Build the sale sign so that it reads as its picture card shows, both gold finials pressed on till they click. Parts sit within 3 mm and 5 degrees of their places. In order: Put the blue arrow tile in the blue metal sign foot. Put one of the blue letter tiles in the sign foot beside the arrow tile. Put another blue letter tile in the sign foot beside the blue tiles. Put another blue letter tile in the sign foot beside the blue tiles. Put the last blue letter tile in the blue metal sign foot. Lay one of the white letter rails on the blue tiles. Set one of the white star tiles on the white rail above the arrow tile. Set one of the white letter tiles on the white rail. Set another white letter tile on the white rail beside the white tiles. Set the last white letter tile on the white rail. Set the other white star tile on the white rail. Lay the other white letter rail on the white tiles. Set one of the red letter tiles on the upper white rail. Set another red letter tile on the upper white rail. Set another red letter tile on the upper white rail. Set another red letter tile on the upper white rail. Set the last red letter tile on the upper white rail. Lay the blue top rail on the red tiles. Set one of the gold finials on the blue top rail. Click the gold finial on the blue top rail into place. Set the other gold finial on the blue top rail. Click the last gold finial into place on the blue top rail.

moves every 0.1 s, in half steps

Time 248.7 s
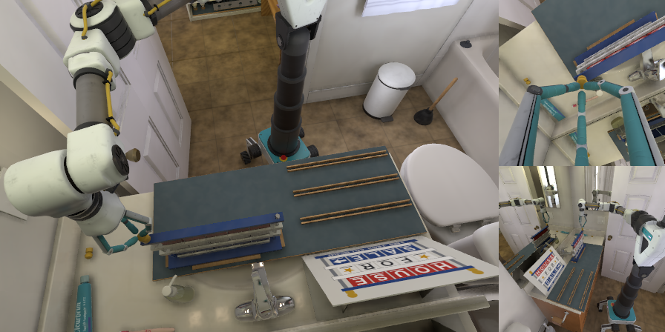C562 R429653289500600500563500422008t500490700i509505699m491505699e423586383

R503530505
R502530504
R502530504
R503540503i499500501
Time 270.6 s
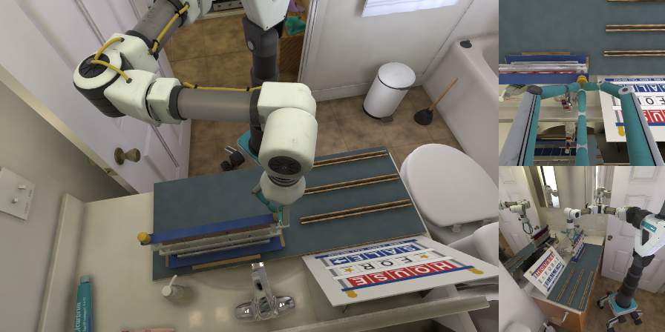C562 R513653302500600499593500463008t500489699i509505699m491506699e433589348

Rt500498500
R501494504t500497500i502501500m497501500
R499476513t500492500i507504500m493504500
R498458525t500487500i511507500m488506500
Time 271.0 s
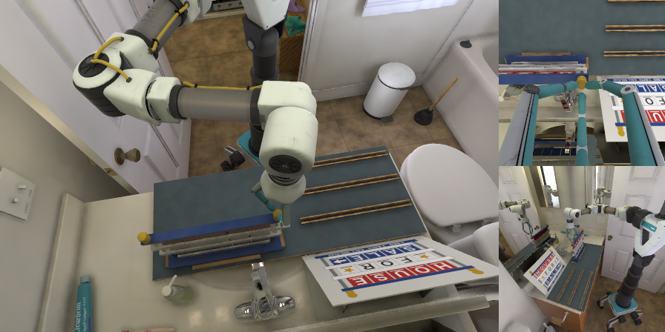C562 R513652303500600499593500463018t500484700i513508699m487508699e433588348

R492454560t500484500i514508500m486508500
R486462595t500483500i515509500m485509500
R480470620t500485500i514508500m486508500
R481476625
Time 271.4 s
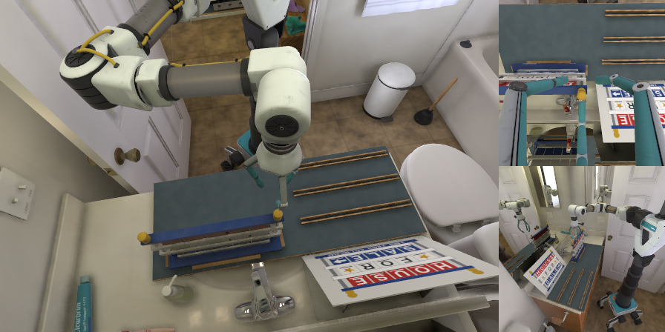C562 R511645316501600499593499463060t500463700i531518699m469518699e426586351

R483482606
R489488581
R494492549
R498496523503500501500
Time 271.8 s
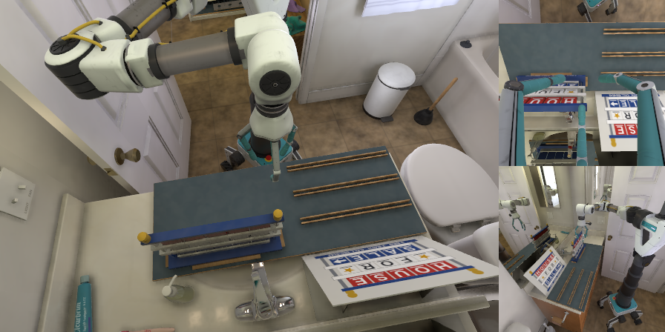C562 R508643332500600499593499463069t500459700i536521699m464521699e421584355

hold
hold
hold
hold
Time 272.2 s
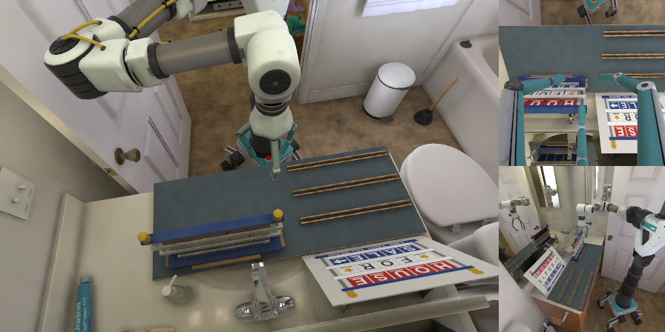C562 R508643332500600500593500463069t500459700i536521699m464521699e421584355

hold
hold
hold
hold
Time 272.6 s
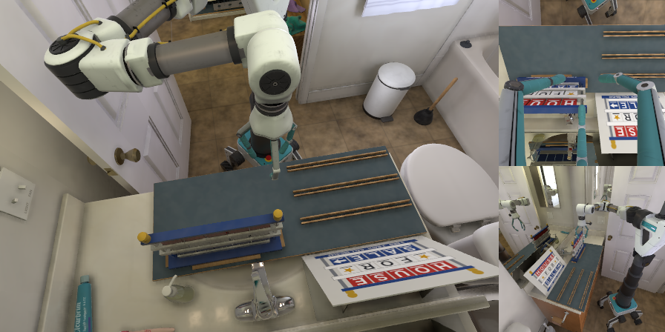C562 R508643332500600500593500463069t500459700i536521699m464521699e421584355

hold
hold
hold
hold
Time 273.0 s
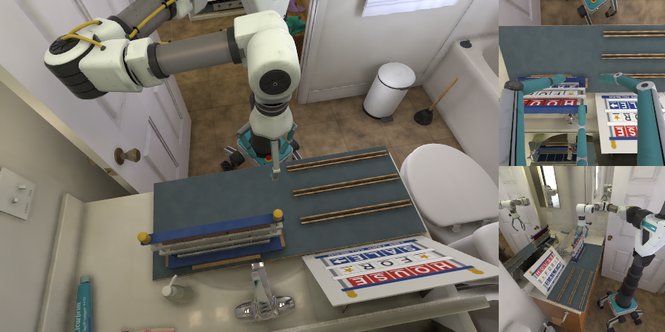C562 R508643332500600500593500463069t500459700i536521699m464521699e421584355

done
